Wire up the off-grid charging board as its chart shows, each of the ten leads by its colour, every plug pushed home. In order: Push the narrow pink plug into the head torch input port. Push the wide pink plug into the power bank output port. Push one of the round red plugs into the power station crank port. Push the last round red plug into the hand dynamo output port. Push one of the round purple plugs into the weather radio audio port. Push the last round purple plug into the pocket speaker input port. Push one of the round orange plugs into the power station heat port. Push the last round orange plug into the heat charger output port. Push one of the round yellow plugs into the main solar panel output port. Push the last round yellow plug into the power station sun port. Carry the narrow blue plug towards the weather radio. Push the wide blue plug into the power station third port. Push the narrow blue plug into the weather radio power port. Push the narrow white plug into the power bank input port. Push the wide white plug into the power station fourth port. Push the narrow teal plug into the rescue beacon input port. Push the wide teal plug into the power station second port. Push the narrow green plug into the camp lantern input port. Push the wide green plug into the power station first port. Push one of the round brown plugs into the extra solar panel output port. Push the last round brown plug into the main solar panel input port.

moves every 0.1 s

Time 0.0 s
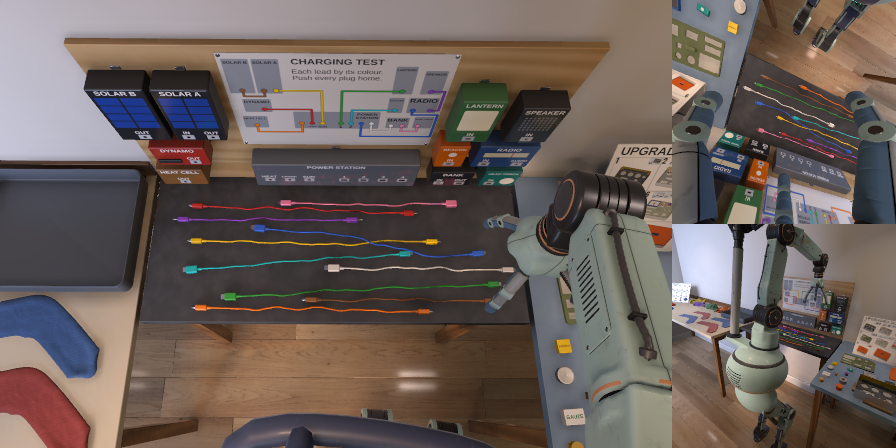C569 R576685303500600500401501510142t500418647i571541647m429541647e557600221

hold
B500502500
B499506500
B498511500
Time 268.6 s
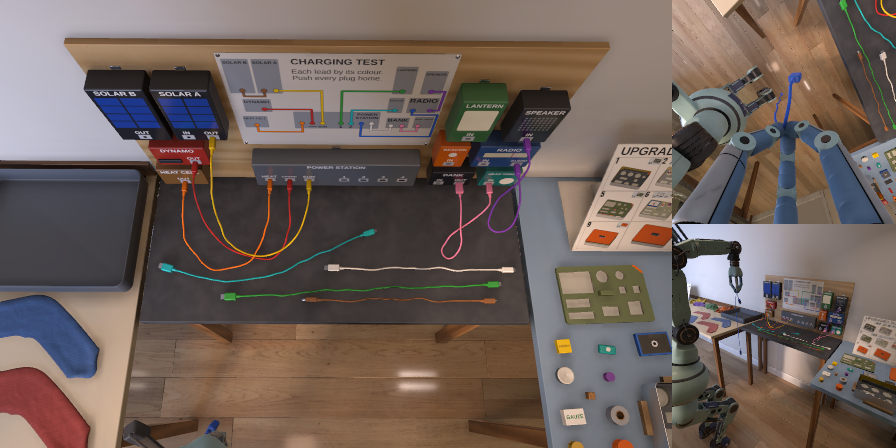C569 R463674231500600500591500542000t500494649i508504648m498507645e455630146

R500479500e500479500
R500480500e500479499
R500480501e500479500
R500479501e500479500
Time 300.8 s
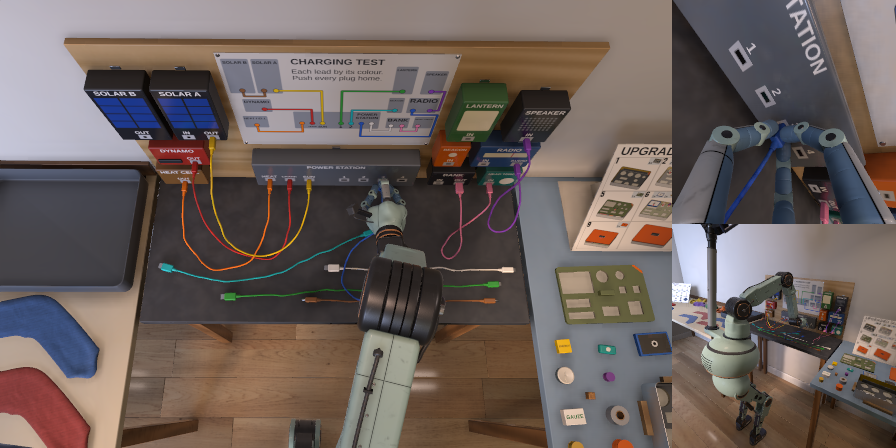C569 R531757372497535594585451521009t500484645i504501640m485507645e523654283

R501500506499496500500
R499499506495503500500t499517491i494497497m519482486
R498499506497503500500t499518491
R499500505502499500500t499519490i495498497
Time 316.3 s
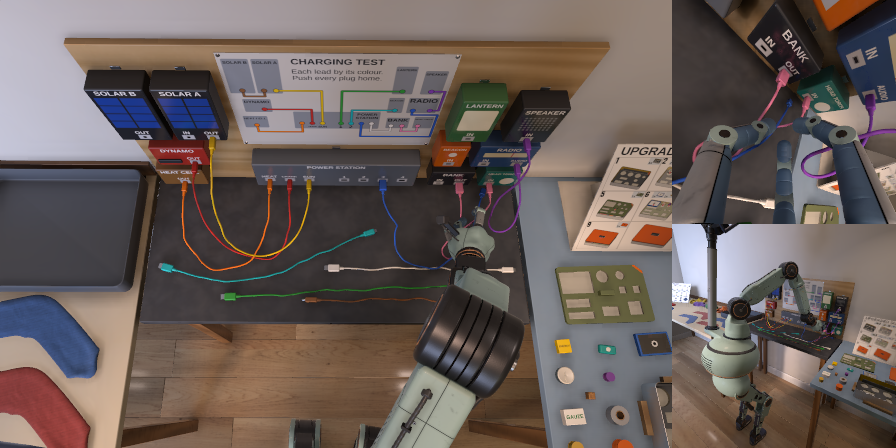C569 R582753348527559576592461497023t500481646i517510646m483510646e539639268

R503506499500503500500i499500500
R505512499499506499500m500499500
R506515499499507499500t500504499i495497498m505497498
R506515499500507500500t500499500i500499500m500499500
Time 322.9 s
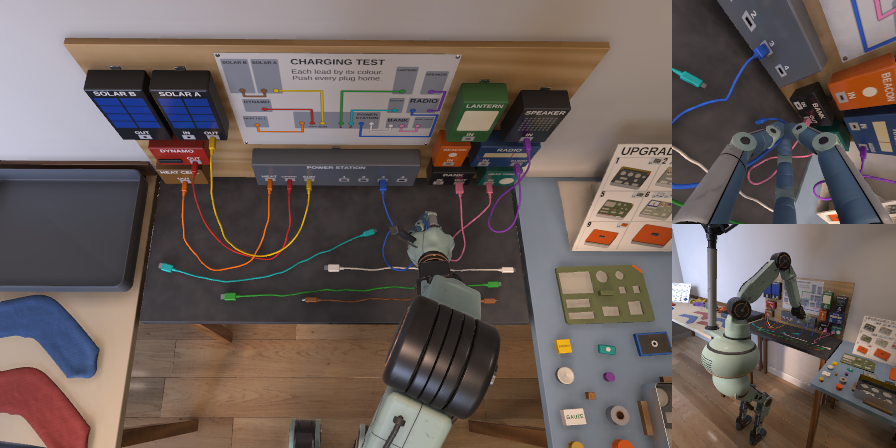C569 R553744344509559580590460520000t500494649i504503647m491507648e528627263

R499518491
R500517490
R499518489
R499517489
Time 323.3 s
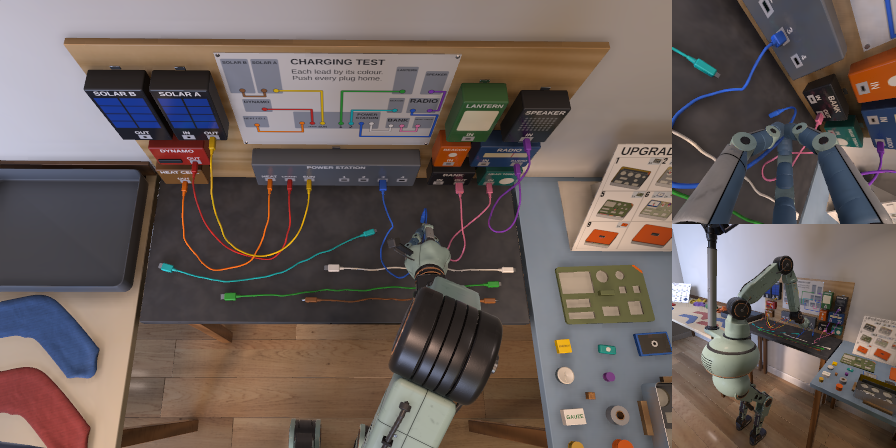C569 R552751340509559580590460520000t500494649i504503647m491507648e530632266

R499517489
R499517490
R500517491
R500516492
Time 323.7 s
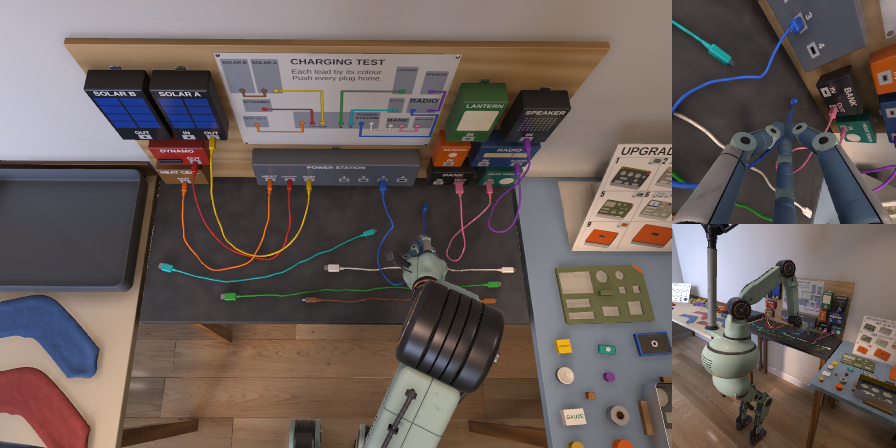C569 R552758336509559580590460520000t500494649i504503647m491507648e533637269

R500517492
R500516493
R500517493
R500517493
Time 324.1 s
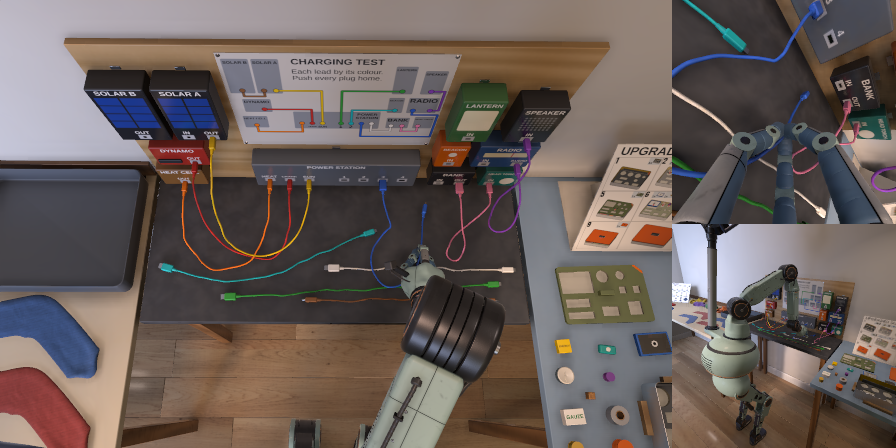C569 R552767332509559580590460520000t500494649i504503647m491507648e536643272

R500516494
R500515495
R500509497
hold
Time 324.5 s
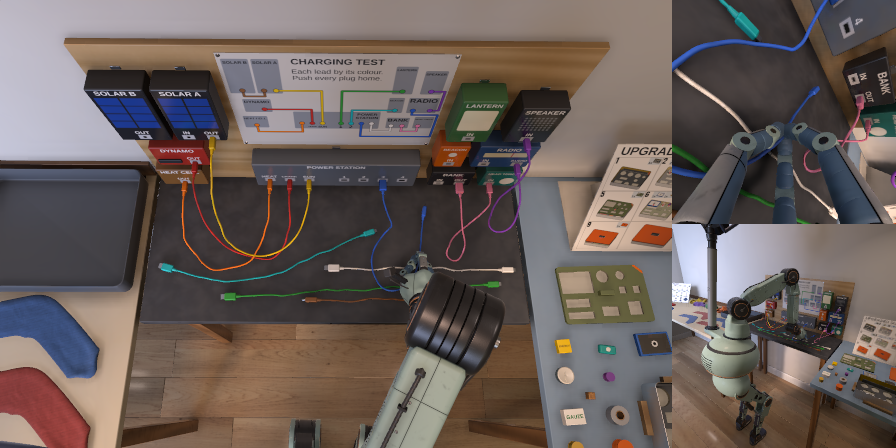C569 R552772330509559580590460519000t500494649i504503647m491507648e538648274

R500500500
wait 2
R500502500t500506496i496497496m507494495
R500503500t500494498i506502499m498499497
R500503500t500487499i512506500m492503498
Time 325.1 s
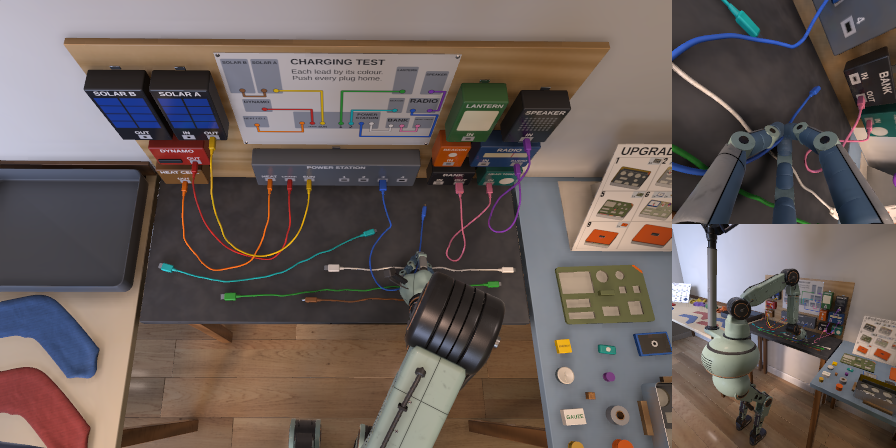C569 R552772330509559580590460519001t500493648i505503646m490506648e538649275

R500503500t500485499i513508500m491504499
R500501500t500490499
R500498500t500497499i505503500m497502500
R500495499
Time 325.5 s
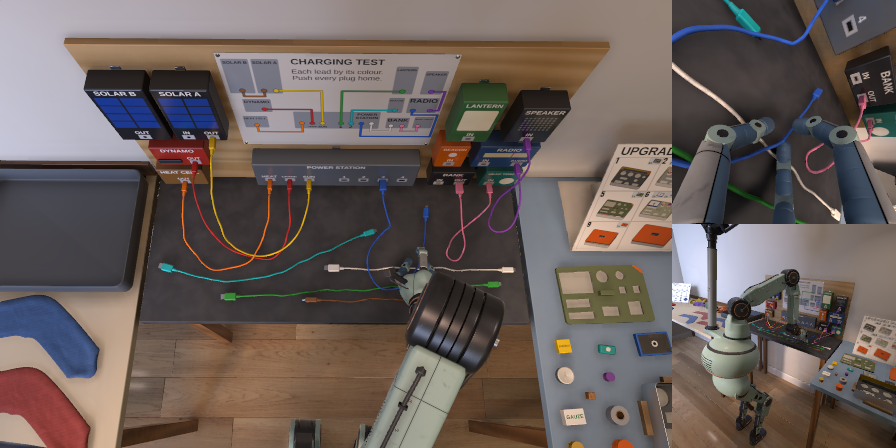C569 R552773330509559580590460520025t500479646i518510646m482510646e538649275

R500492500
R500487503
R500484507
R500485512
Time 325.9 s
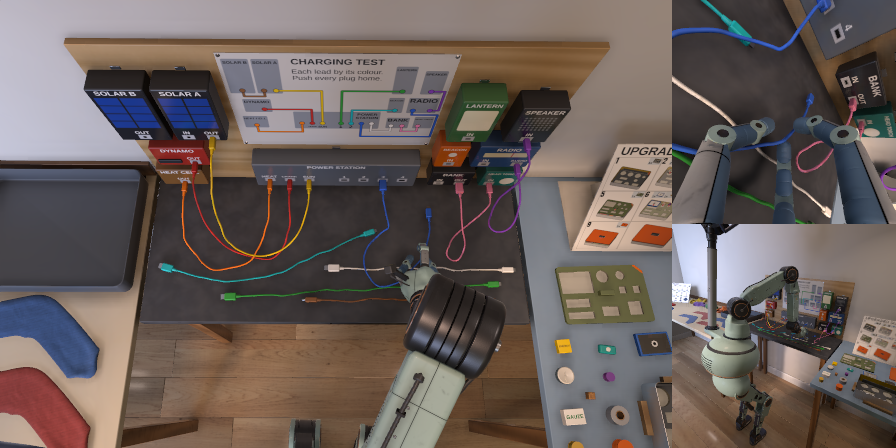C569 R552767332509559580590460520025t500479646i518511646m482510646e536644273

R501489518500499500500
R502495524
R503500528
R502502531
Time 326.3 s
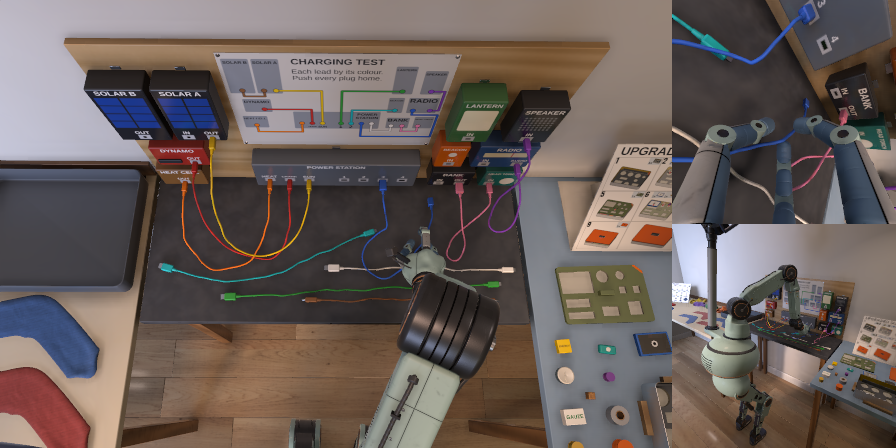C569 R553765342508559580589460520025t500479646i518511646m482510646e534644273

R502502531
R503502530500499500500
R503502529
R502502525
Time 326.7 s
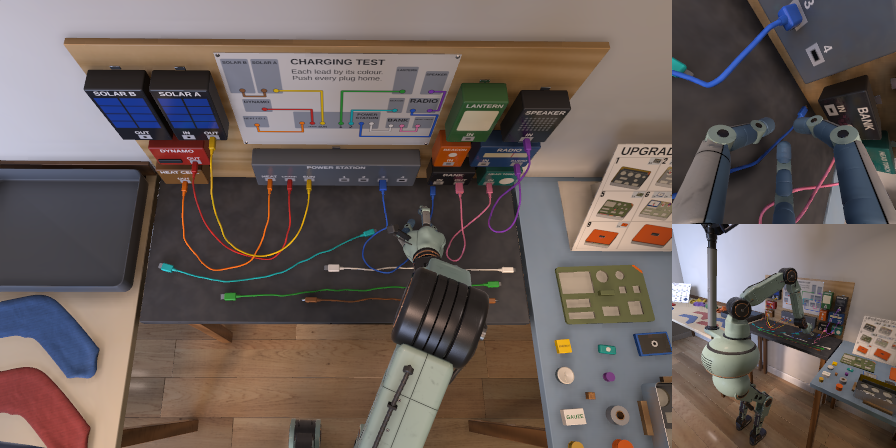C569 R554766355507559580589460521025t500479646i518511646m482510646e533648276

R502501520
R501501512
R500501505
hold
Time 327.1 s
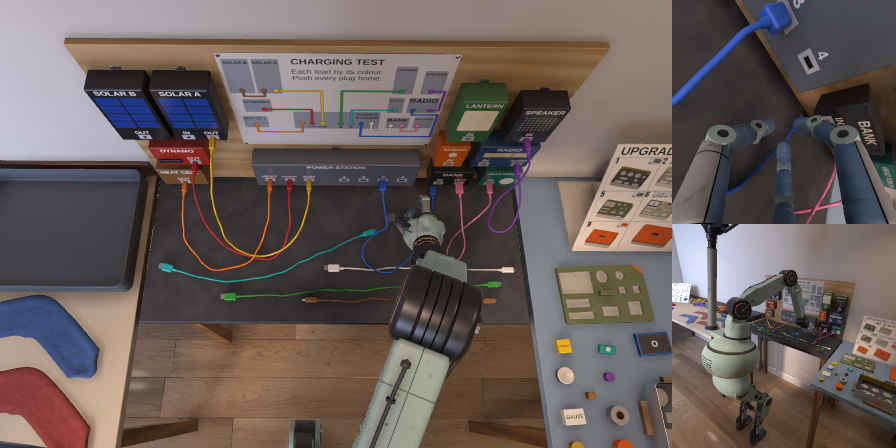C569 R555767361507559580589460521025t500479646i518511646m482510646e533651278

hold
hold
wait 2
R507502504500501500500
R513505508500502500500
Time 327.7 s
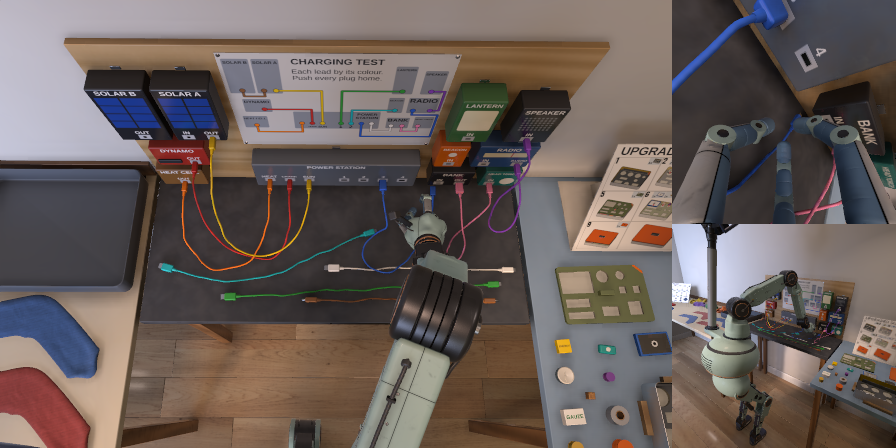C569 R557767362508559580590460520025t500479646i518511646m482510646e533651278

R516506510500503500500
R516507509500503500500
R515506509500503500500
R513507508500503500500
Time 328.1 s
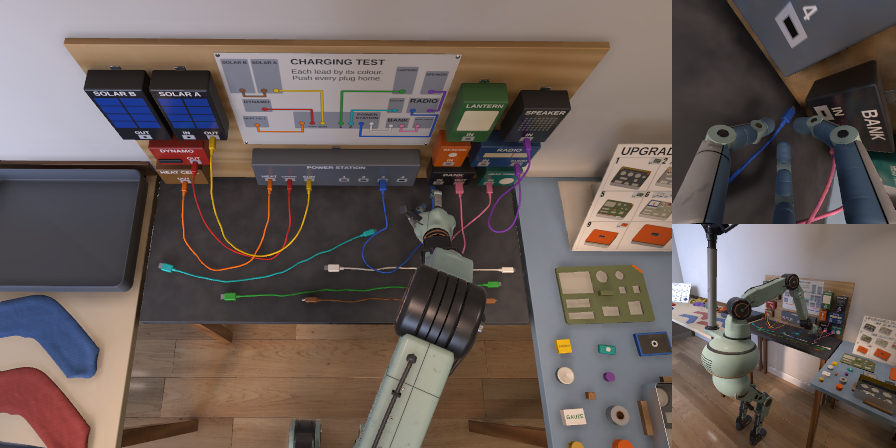C569 R564770366511559580590461516025t500479646i518511646m482510646e535656279

R508507506
R504507504
R502508503
R501507503t500505500i497498500m504498500
